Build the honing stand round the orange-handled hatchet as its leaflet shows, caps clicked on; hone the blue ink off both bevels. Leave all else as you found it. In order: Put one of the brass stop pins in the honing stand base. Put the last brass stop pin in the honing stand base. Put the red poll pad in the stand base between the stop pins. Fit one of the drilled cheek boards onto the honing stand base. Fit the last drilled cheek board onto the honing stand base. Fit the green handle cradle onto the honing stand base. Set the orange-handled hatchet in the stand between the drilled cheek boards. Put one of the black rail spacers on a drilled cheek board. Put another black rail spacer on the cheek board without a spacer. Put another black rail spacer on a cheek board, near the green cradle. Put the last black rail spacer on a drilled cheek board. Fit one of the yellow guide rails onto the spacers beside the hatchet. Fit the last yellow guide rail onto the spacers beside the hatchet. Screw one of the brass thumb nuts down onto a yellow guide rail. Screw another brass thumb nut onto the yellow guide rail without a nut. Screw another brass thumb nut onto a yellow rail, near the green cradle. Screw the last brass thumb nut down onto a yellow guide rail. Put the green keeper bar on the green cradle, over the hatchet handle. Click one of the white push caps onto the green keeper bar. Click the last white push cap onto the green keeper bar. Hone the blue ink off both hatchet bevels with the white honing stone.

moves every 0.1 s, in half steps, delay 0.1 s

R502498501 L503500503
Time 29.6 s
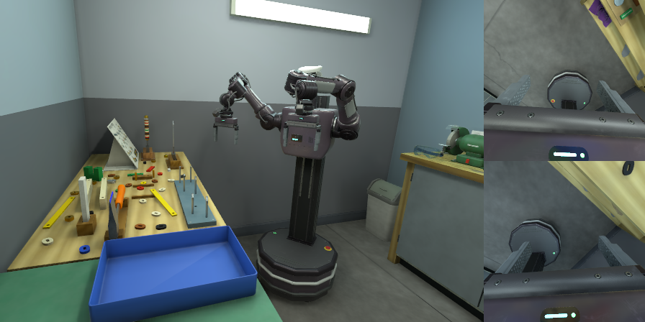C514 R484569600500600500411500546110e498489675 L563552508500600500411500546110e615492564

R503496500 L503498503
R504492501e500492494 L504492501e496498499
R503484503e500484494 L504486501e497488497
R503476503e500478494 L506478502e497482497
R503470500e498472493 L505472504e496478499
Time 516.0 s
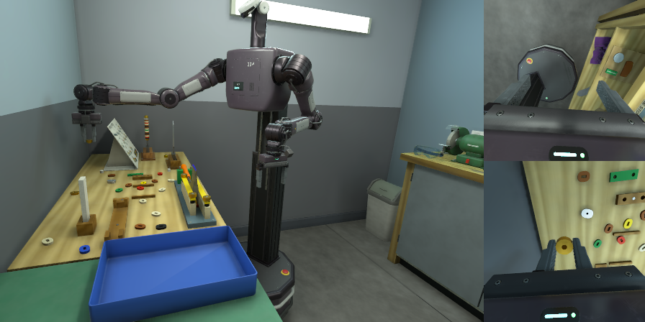C514 R333564552500600500594500533027e415510587 L538591514500600500412500452110e591528588

R504472502e499458497 L502476501e496468498
R504482500e499474497 L502486501e497484496
Re496490498
hold
R502496501
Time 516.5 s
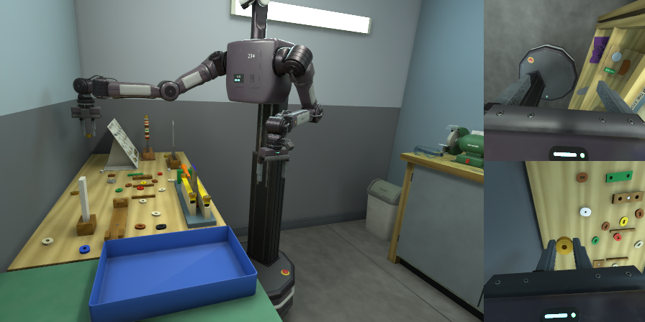C514 R333559552500600500594500533027e415505587 L538587514500600500412500452110e590524588

hold
hold
R531502496500492500500
R564510490500484500500
R587516484500480500500
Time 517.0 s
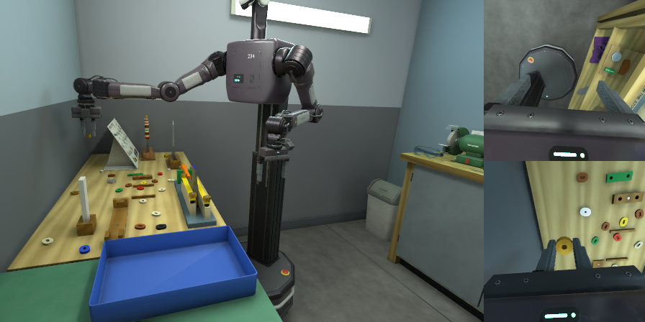C514 R337560552500600500593500537027e419513589 L538587514500600500412500452110e590524588

R600518482501478498500
R602520481501476498500
R603520479501476498500
R602520481500476500500
R602522481500474500500
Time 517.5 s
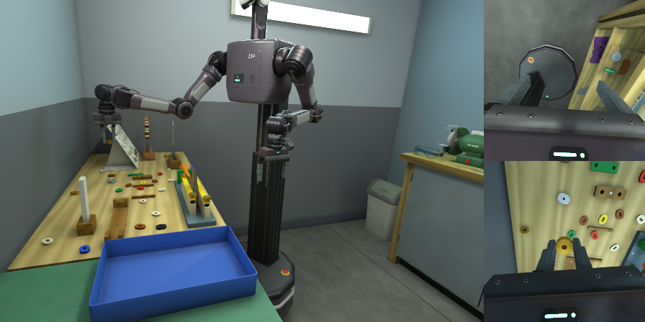C514 R366566546499600500581501558027e434530598 L538587514500600500412500452110e590524588

R600522480501474498500
R600520480501476498500
R600520480500476500500
R600522482500476500500
R600522482501476498500
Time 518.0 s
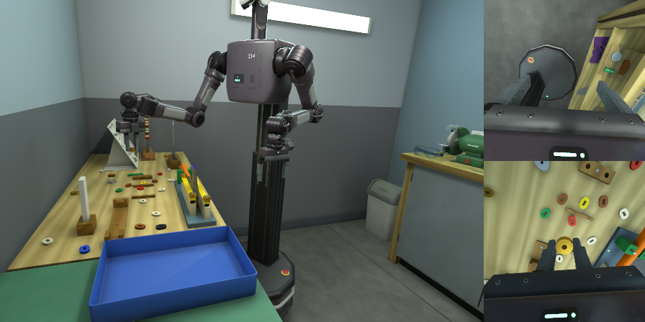C514 R394573540499600500565500576027e447539606 L538587514500600500412500452110e590524588

R600520482499476497500
R600520482498476499500
R598520481500476500500
R600522482500476500500
R600522482500476500500
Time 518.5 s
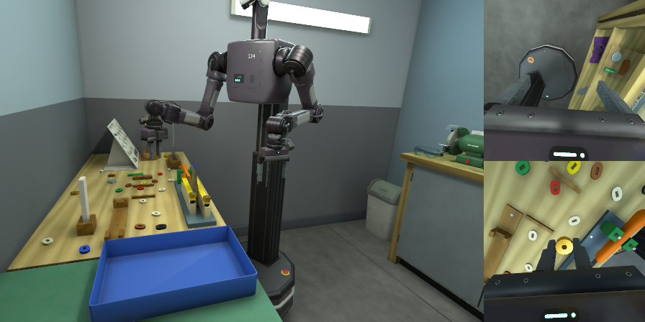C514 R421579535500600500546500589027e456542613 L538587514500600500412500452110e590524588

R600520482500476500500
R600520482501476498500
R598520481499476497500
R592520482498476499500
R574516487500480500500
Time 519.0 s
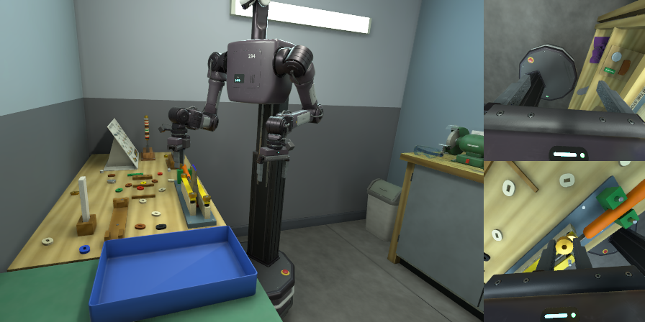C514 R445585530500600500526500596027e462544615 L539587514500600500412500452110e590524588

R554512492500486500500
R529504497
R509500500
hold
hold
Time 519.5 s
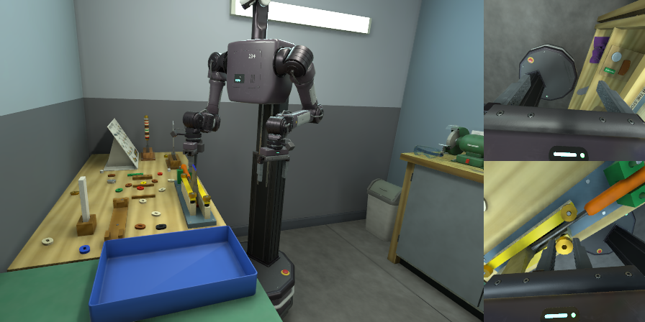C514 R455587528500600500518500598027e464544614 L539587514500600500412500452110e590524587

hold
hold
R498500504
hold
R498500504
hold
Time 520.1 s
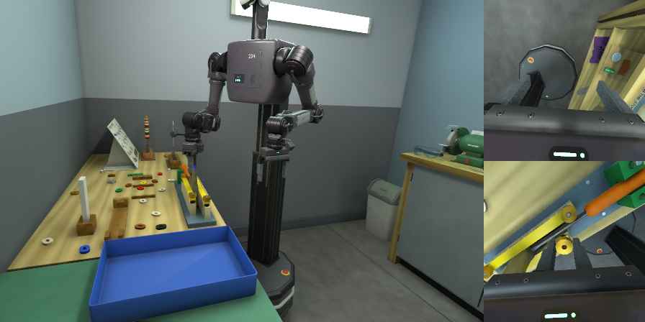C514 R454587528500600500518500598027e464544614 L539587514500600500412500452110e590524588

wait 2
R502500501
R507502499
R510504498
R510504498
R510504498
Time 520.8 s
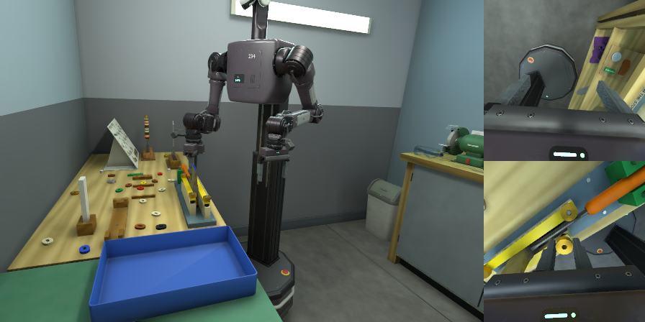C514 R456588527500600500518500598027e464544614 L539587514500600500412500452110e590524588

R510504498
R509504500
R509506500
R507508499
R504508500
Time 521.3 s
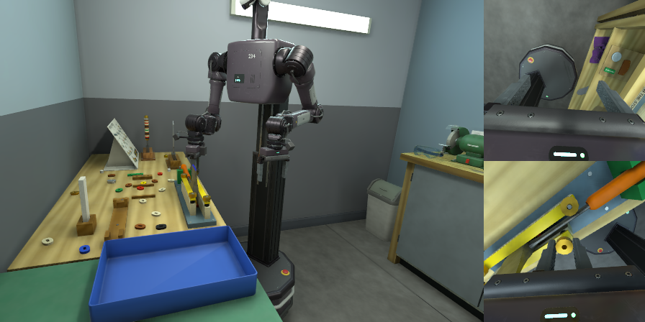C514 R458590527500600500518500598027e465544614 L539587514500600500412500452110e590524588

R502508501
R501510503
R501512503
R502512501498500499500
R502510501
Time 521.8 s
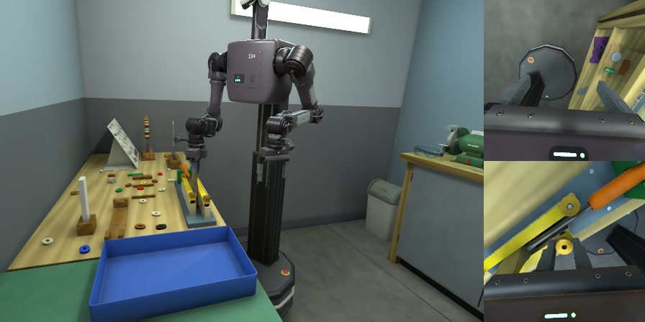C514 R458593527500600500518500598027e467544614 L538587514500600500412500452110e590524587

R501508503
hold
hold
R502500501500542500500
R502500501500584500500
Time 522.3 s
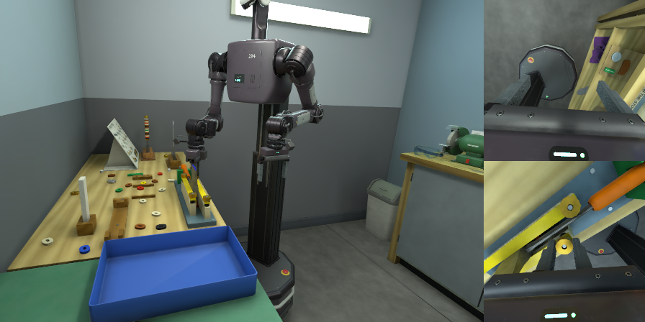C514 R458594527500600500530500595027e467544613 L539587514500600500412500452110e590524587

R502500501498598499500
R501500503500594500511
R501500503500558500500
R501498503500512500500
R501498503500460500500
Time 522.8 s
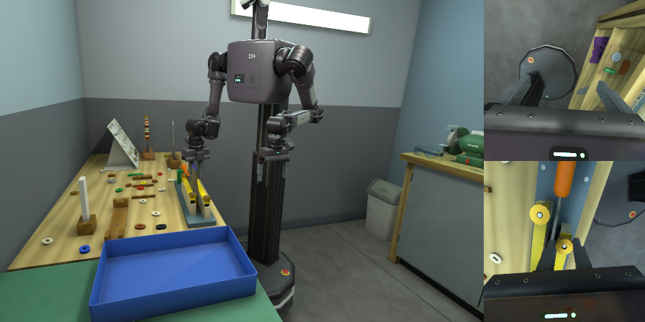C514 R458594527500600500579500561038e464544611 L539587514500600500412500452110e590524588

R499498502498420499500
R501498503498404499500
R501498503500400500500
R499498502499400502500
R500498500498402499500
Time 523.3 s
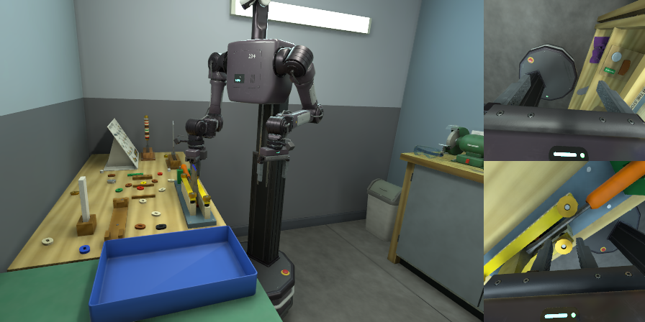C514 R458594527500600500504500600038e468544615 L539587514500600500412500452110e590524588

R502500501500402500500
R501500503500402500462
R501498503500400500500
R502498501500408500500
R499498502500444500500
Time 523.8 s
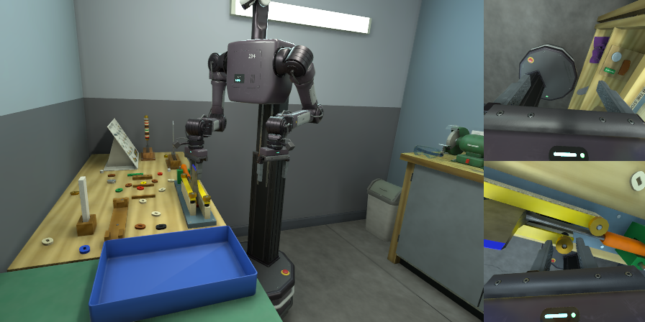C514 R458594527500600500419500559028e472545616 L539587514500600500412500452110e590524587

hold
R501500503498498499500
hold
hold
hold
R501500503500544500500
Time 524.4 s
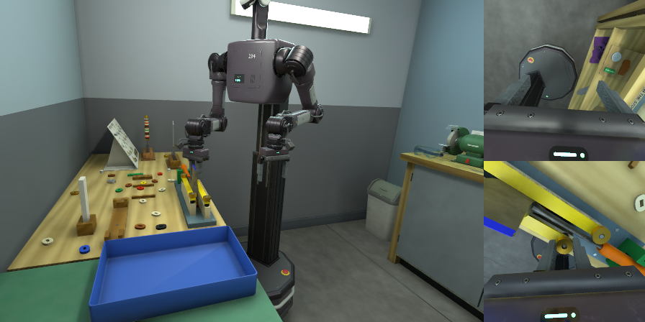C514 R458594527500600500417500556026e472545616 L539587514500600500412500452110e590524587

R501500503500586500500
R501498503500598500500
R501498503500598500500
R501498503500598500500
R499498502500598500500
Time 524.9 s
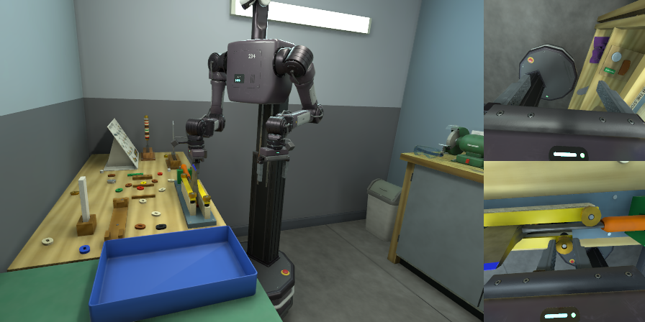C514 R458594527500600500482500598026e469544615 L539587514500600501412500452110e590524588

R499498502500598500500
R499498502500600500500
R501498503500600500500
R501498503500592500512
R501498503500556500500
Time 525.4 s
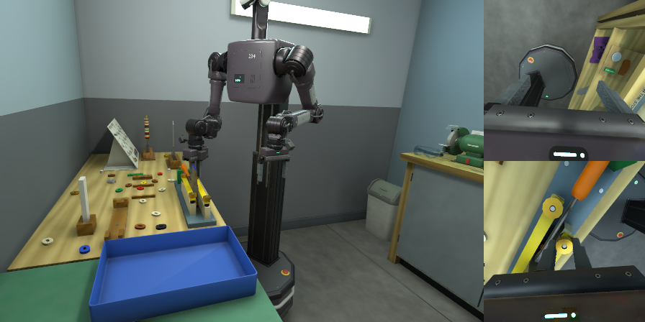C514 R458594527500600500569500572026e465544611 L539587514500600500412500452110e590524588

R501498503500510500500
R501498503500462500500
R501498503500426500500
R499500502500412500500
R499498502500412500500
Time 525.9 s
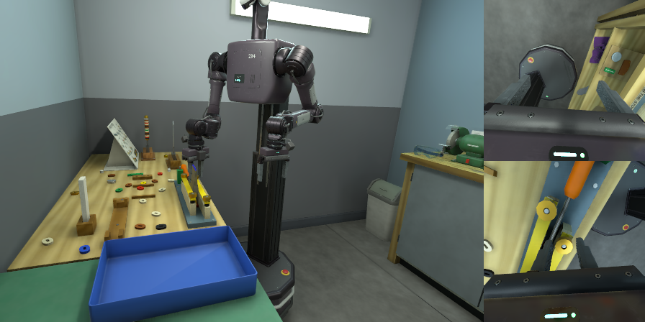C514 R458594527500600500545500589038e466544613 L539587514500600500412500452110e590524588

R501500503500410500500
R502500501500410500500
R502498501500412500500
R500498500498412499462
R501498503498412499500
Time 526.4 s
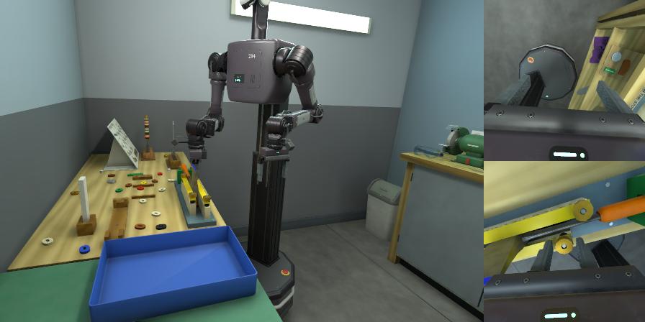C514 R458594527500600500470500595038e470545615 L539587514500600500412500452110e590524588

R501500503500418500500
R499500502500450500500
R501500503500482500500
R501498503
hold
